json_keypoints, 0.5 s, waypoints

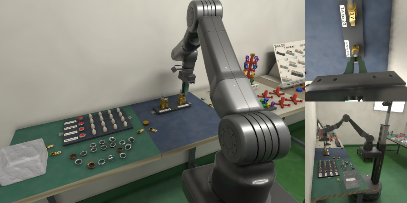R 701 -125 886, 0 9 -100, 99 12 1, 13. Base. Camera -218 316 1358, 86 -22 -47, -27 -96 -3
{"arm": {"points": [700.8, -135.4, 1005.8, 684.4, -127.0, 886.1, 716.9, -123.0, 886.4]}, "base": [0.0, 0.0, 0.000]}

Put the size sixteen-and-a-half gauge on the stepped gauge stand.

{"arm": {"points": [700.6, -135.5, 1005.3, 678.8, -127.7, 885.5, 722.3, -122.4, 885.9]}, "base": [0.0, -0.2, 0.000]}
